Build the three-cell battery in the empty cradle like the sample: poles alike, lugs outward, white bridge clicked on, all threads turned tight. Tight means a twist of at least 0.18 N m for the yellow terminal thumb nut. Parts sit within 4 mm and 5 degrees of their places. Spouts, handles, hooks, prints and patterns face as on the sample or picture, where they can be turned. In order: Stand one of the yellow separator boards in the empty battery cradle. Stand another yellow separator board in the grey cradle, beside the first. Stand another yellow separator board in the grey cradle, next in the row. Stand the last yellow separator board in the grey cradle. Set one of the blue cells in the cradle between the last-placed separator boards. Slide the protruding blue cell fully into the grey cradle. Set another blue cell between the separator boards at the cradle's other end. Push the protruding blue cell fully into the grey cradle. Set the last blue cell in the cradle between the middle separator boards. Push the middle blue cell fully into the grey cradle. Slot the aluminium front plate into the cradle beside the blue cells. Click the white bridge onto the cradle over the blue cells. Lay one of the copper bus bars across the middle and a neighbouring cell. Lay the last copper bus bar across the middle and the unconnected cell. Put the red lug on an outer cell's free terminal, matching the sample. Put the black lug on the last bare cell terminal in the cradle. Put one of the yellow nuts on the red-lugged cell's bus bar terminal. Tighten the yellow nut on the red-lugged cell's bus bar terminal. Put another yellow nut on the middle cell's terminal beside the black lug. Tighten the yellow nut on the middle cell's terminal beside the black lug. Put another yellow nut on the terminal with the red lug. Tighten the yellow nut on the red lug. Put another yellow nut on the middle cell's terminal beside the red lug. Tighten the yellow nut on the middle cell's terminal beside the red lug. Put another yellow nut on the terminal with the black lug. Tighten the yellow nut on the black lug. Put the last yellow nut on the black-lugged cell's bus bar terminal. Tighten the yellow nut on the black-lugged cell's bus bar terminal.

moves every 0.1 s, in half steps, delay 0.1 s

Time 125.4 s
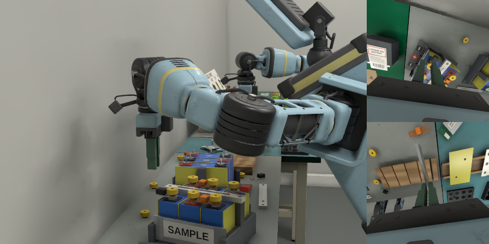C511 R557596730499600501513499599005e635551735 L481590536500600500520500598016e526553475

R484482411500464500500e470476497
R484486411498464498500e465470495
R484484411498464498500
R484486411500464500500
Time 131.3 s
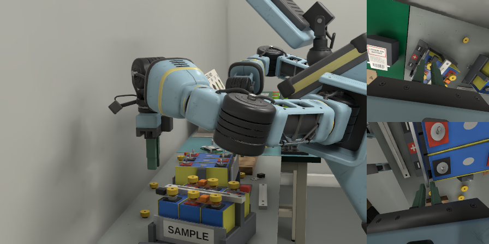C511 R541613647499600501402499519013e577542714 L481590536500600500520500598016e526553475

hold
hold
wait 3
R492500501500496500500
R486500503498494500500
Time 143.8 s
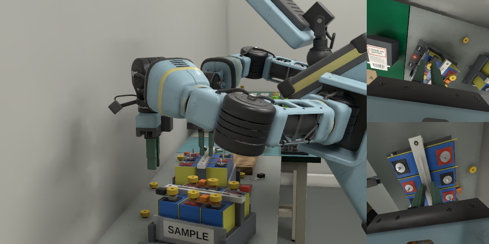C511 R515606628499600500402499520016e559541691 L481590536500600500520500598016e526553475

R486460519500494500500
R471458539500488500522
R455472562500484500500
R445490577500480500500
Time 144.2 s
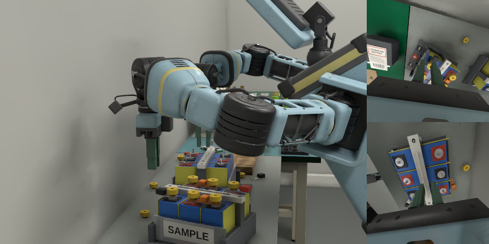C511 R512599632499600500401499516024e560539693 L481590536500600500520500598016e526553475

R439504584500478500500
R439512582500478500500
R444534573500480500500
R454558564500482502500
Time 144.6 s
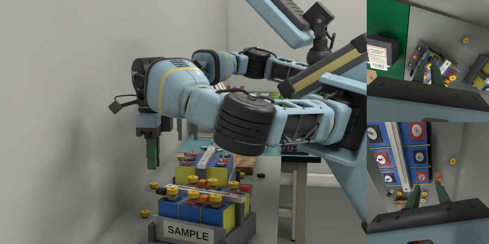C511 R499599649500600500400500500038e561543696 L481590536500600500520500598016e526553475

R468580547502488502500e492542503
R480592528502492502500e492540499
R487590515
R491578511500498500500
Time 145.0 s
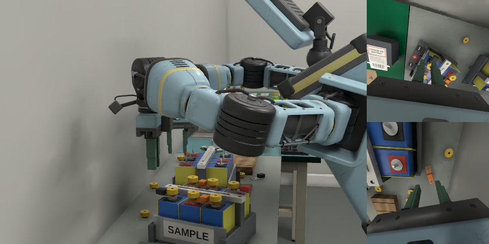C511 R492614659500600501400500491038e560552697 L481590536500600500520500598016e526553475

R495558509500498500500
R496534504
R498516502
hold
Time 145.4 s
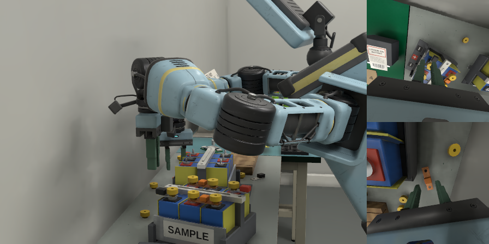C511 R491627661499600501401499489038e559558696 L481590536500600500520500598016e526553475

hold
hold
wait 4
R500514498
R500530496
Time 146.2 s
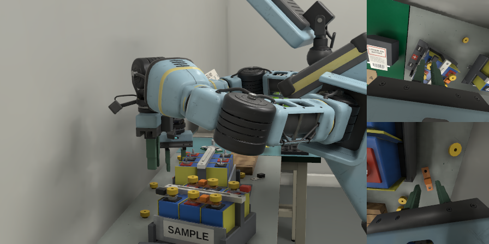C511 R491628661499600501401499489038e559559696 L481590536500600500520500598016e526553475

R500538496
R500532500
R500518500
R500508500498500500500
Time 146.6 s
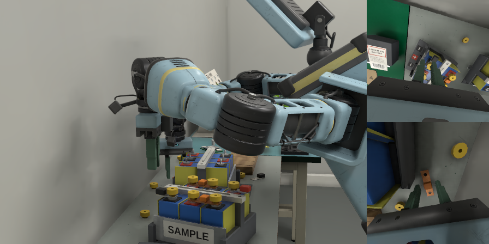C511 R490634661499600501401499489038e558562695 L481590536500600500520500598016e526553475

hold
R500500500500500500462
hold
hold
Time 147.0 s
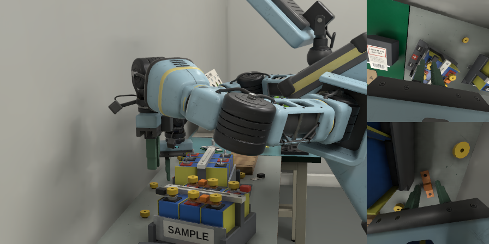C511 R490635661499600500401499489032e558563695 L481590536500600500520500598016e526553475

hold
hold
hold
R500486500
R500466500
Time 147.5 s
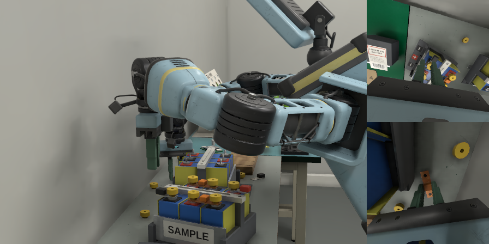C511 R490635661499600500401499489020e558563695 L481590536500600500520500598016e526553475

R500442502
R500422502
R498404500
R500396496500502498500
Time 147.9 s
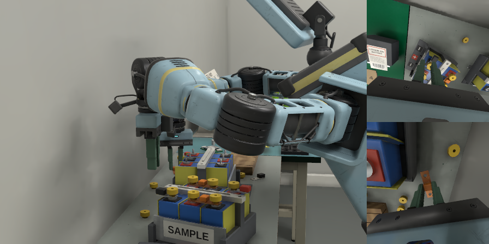C511 R490624661499600500401499489020e559557697 L481590536500600500520500598016e526553475

R506400479500506498500
R512412457500510500500e498446482
R518434432500514500500
R522454412500520500500
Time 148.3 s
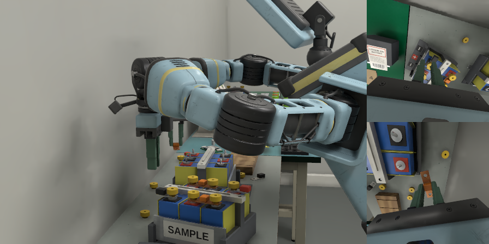C511 R492603656499600500400499493020e560546695 L481590536500600500520500598016e526553475

R525474401500524500500
R527492401500524500500
R526512409500520498500
R521522424500518498500
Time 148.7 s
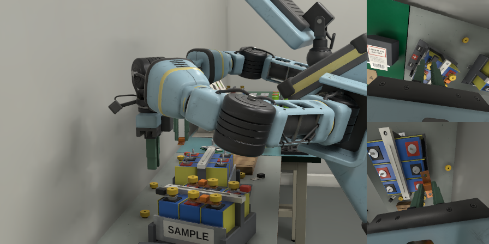C511 R497597636499600500400499509020e557541687 L481590536500600500520500598016e526553475

R515522446500512500500
R509516467498508500500
R503508486498504500500
R501504494
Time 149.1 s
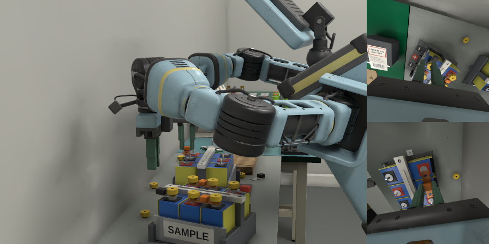C511 R500601624500600500402500519020e554542681 L481590536500600500520500598016e526553475

R500500498
hold
hold
R502508500
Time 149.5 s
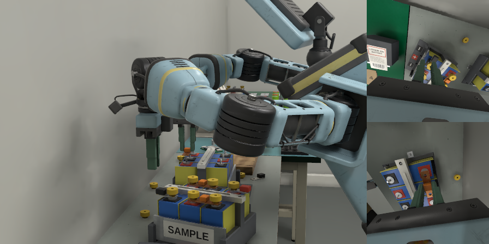C511 R501601623500600500402500520020e554542680 L481590536500600500520500598016e526553475

R504516500502500500500
R502520500
R500518500
R500518500
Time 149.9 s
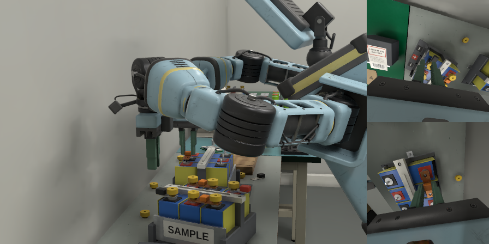C511 R501605623500600501402500520020e553543680 L481590536500600500520500598016e526553475

R500516500
R500510500
hold
hold
R500504500500500500510
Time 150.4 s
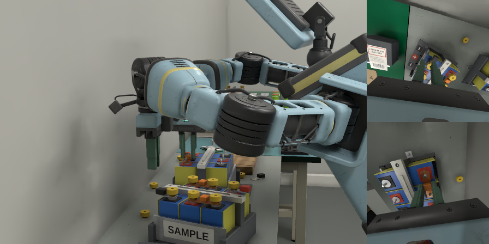C511 R501607623499600501402499520020e553545680 L481590536500600500520500598016e526553475

hold
hold
hold
hold
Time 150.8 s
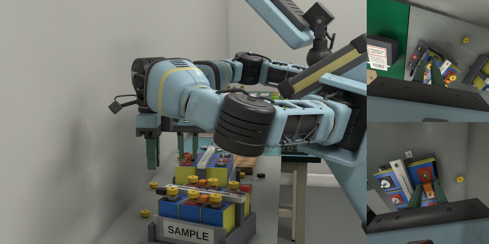C511 R501607623499600501402499520030e553545680 L481590536500600500520500598016e526553475

hold
R500484500
R500468504
R504454522500498500500e513470515
R508452545500498500508
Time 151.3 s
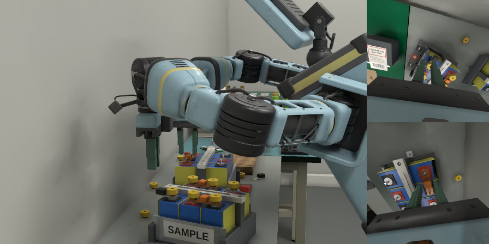C511 R501603624499600501402499519030e553543681 L481590536500600500520500598016e526553475

R513468575
R517490595500498500500
R518500605
R520500605500496498500
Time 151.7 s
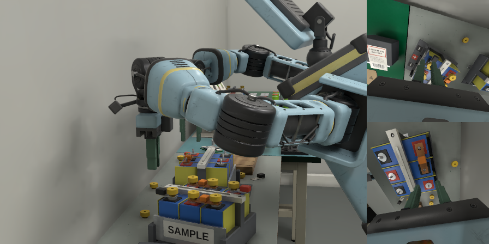C511 R504597641499600501402499518038e560540692 L481590536500600500520500598016e526553475

R520502605
R518506605500498500500e552502564
R518514605500498500500
R517518603500496500500
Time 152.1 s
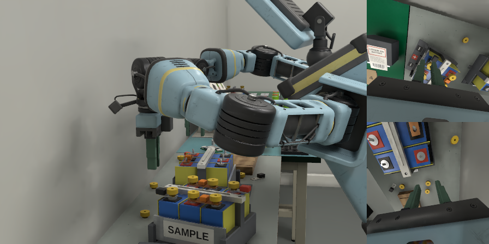C511 R508598663499600500401499516038e570541707 L481590536500600500520500598016e526553475

R519530601
R517536599500498500500
R517540597500498500500
R517542595500498500500e541518532
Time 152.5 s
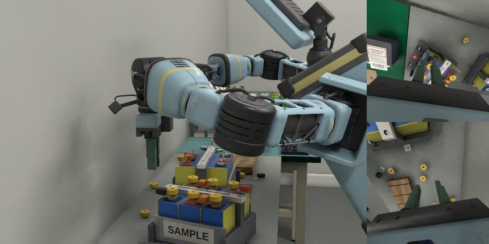C511 R511605685499600500401499514038e581546718 L481590536500600500520500598016e526553475

R517542595500498500500e539518529
R515542597502498500500
R515544597502498500500
R517542595500496500500
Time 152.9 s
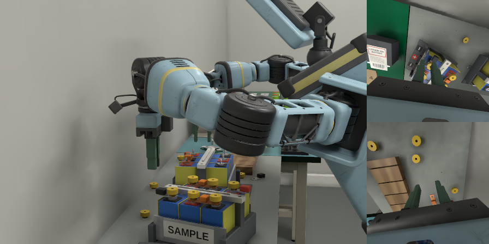C511 R515614706500600501401500512038e589550725 L481590536500600500520500598016e526553475

R517542597
R517542595500498500500
R514540585
R513534573500498502500
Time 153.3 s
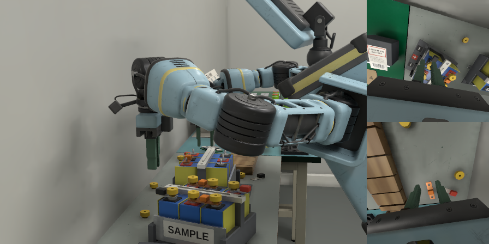C511 R519623727500600500401500510038e595556728 L481590536500600500520500598016e526553475

R509522553
R505514534
R501508516
hold
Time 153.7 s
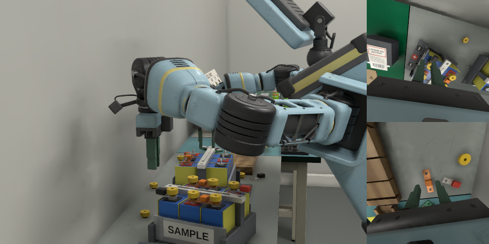C511 R520628737499600500400499509038e597560729 L481590536500600500520500598016e526553475

hold
hold
R498506502
R498516504502500498500e494500497
R498528504e489504495
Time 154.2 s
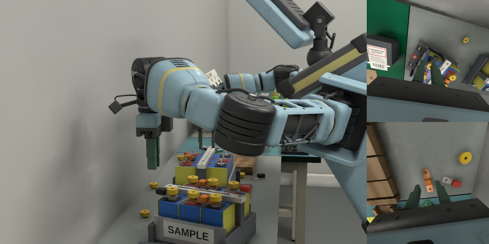C511 R520629738499600500400499509038e597560729 L481590536500600500520500598016e526553475

R498532502
R500528500
R502522500
hold
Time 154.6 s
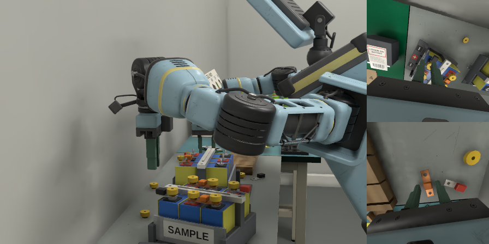C511 R520635738500600501400500509038e595562728 L481590536500600500520500598016e526553475

R500502500
R500500500500500500462
hold
hold
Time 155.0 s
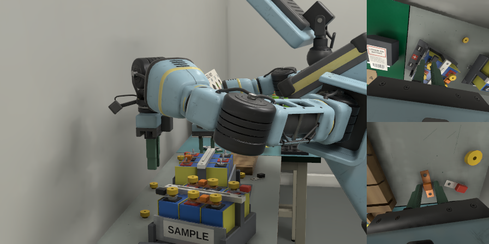C511 R520635738500600501400500509024e595562728 L481590536500600500520500598016e526553475

hold
hold
hold
R500486498
R499468494
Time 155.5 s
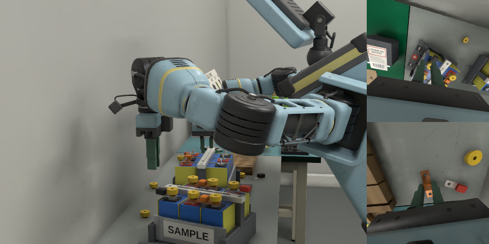C511 R520635738500600501400500509020e595562728 L481590536500600500520500598016e526553475

R502452474
R505444447500502500500
R505446423
R508452407500502500500
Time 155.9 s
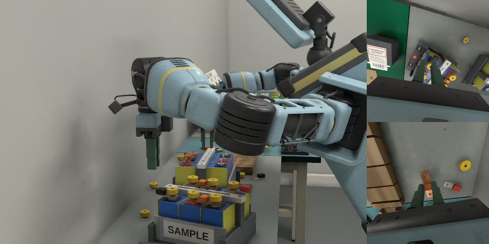C511 R521625730500600501401499510020e597558729 L481590536500600500520500598016e526553475

R507456399e500470498
R507456401498504498500
R509456401498504498500
R509456401
